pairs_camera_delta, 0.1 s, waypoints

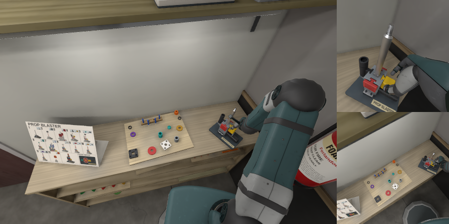R 419 90 933, -23 41 88, 79 -45 42, 20, tips 15 22 124, 15 72 125, 6 43 74. Base. Head 11 51. Camera 927, 0 -63 -78

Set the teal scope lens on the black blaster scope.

position x=-7 y=+1 z=-3 rotation rx=-0.2 ry=+0.4 rz=+0.1 grip=+2 thumb thumb_x=+0 thumb_y=-2 thumb_z=+0 index index_x=+0 index_y=+2 index_z=+0 middle middle_x=+0 middle_y=+1 middle_z=+0 | base forward=+0 left=+0 turn_left=+0.0 | head pan=-0.7 tilt=-0.1
